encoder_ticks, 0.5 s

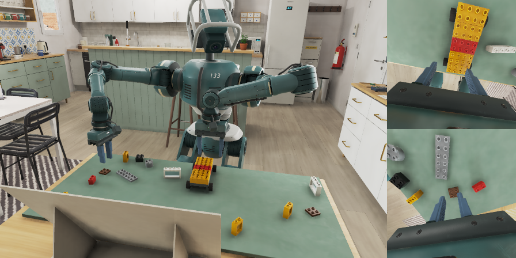R joints 105 41 -115 89 -78 75 -48, 513 -234 78, 0 0 -100, 100 3 0, 29. L joints 112 40 -112 125 -81 74 92, 352 130 104, 1 1 -100, 19 -98 -1, 68. Torso joints 349. Base. Camera 1196 424 546, -86 -37 -36, -40 92 1
3239,2519,739,3058,1160,2904,1499,29,3324,2498,769,3475,1125,2894,3098,68,349,0,0,2048

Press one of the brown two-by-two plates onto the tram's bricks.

3200,2518,729,3033,1138,2870,1482,29,3334,2698,740,3409,1116,2957,2566,29,351,0,0,2048
